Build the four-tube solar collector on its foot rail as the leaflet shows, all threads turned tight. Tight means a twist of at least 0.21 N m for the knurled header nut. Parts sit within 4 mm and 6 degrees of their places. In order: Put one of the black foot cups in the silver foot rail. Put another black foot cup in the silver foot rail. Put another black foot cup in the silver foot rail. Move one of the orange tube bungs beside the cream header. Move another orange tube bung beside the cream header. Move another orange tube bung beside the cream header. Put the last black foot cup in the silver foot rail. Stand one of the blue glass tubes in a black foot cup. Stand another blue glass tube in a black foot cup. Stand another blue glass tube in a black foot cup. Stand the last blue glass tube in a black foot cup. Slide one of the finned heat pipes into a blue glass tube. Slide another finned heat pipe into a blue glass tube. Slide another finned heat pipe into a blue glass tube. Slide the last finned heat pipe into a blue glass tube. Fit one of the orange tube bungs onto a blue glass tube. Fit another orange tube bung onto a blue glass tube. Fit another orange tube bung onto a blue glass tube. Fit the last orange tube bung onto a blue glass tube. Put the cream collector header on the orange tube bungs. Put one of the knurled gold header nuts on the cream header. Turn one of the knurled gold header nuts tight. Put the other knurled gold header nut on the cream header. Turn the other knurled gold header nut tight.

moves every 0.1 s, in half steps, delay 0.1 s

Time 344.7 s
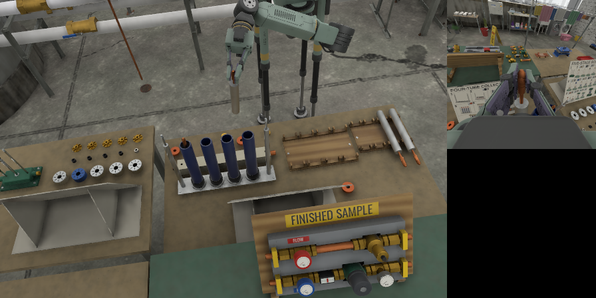C552 R475684457478529407403487519012e570708521

R389478484468520498500
R389480485466522498500
R407484488472520496500e457510490
R423492488476516497500e467508494
R450506494484510498500
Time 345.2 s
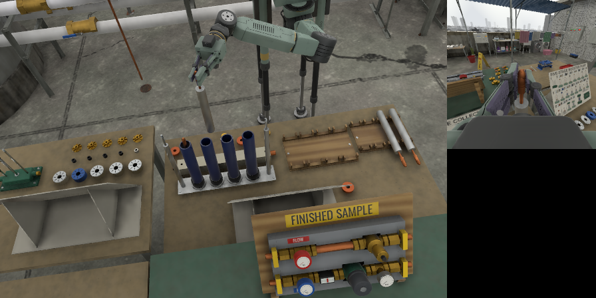C552 R448679453463505407407497537012e554713515

R478522497492506499500
R494518499
R500508498
hold
hold
R500504500
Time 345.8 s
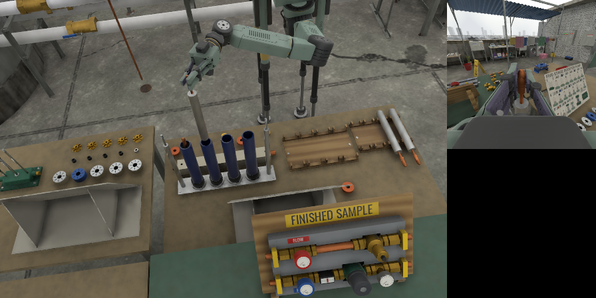C552 R443681452459500409409500541012e552715514

R500508500
R500510500
R502510500
R502512500
R500512502
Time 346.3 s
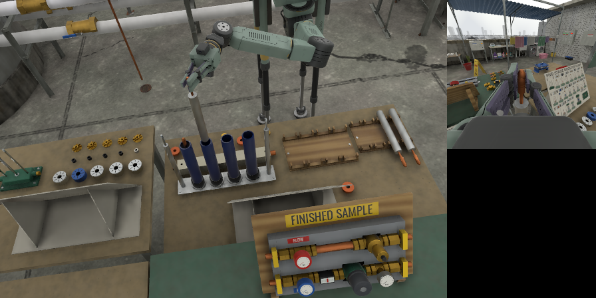C552 R443683452459500409409500541012e552716514

R500512502
R500510500
R500510498
R500512500
R500512500e504500501
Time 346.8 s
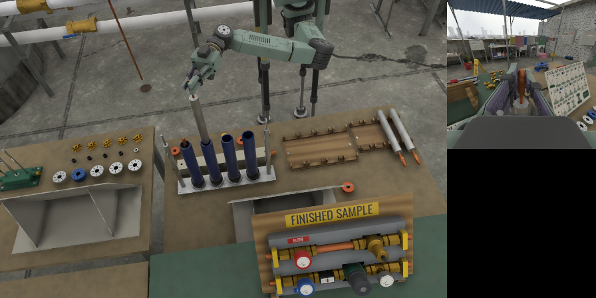C552 R443686452459500409409500541012e553718513

R500508500
hold
hold
R500506500
R500536500
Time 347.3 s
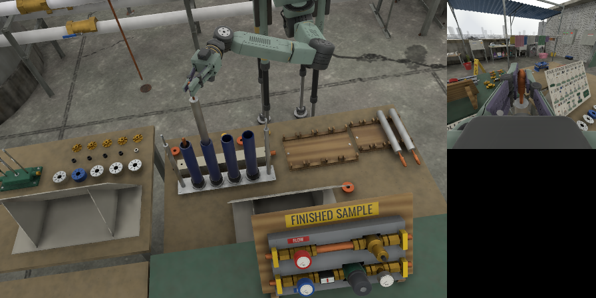C552 R443688452459500409409500541012e553719513

R500570500e511538491
R500598500e513552490
R500608500e513560490
R500612500e511562491
R498612500e509560493
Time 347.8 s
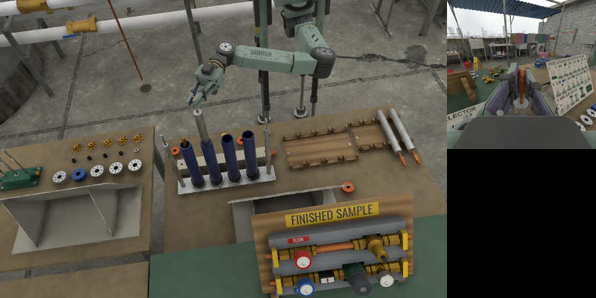C552 R443707452459500409409500541012e556729511

R500614502e506560497
R500614502e506564497
R500612500
R500606500e502562502
R500596502e501552504
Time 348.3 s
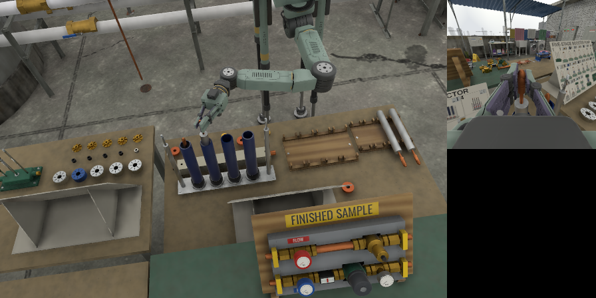C552 R443736452459499409409500541012e558746510

R500572500e501536504
R500540500
hold
R500500500
hold
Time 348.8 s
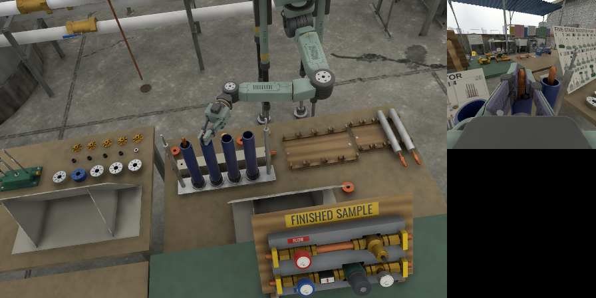C552 R443752452459500409409500541012e559755511

hold
R500502502
R500506502
R500510502
hold
R500504500
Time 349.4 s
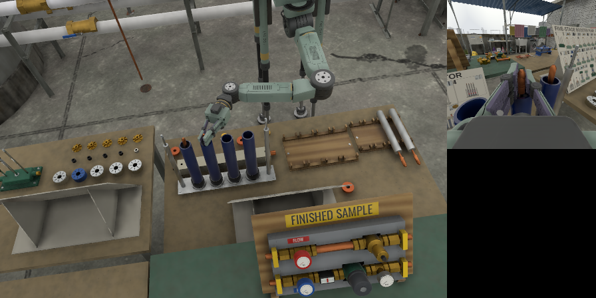C552 R443753453459500409409500541012e559755511

R500502500500500500512
hold
hold
hold
R501498504
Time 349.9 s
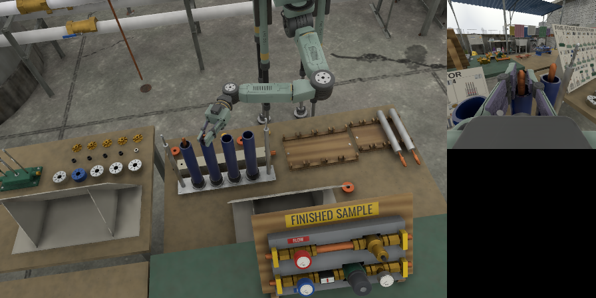C552 R443753453459500409409500541023e558756511

R509494523
R519488543e520490501
R524486549
R521486543
R511492526
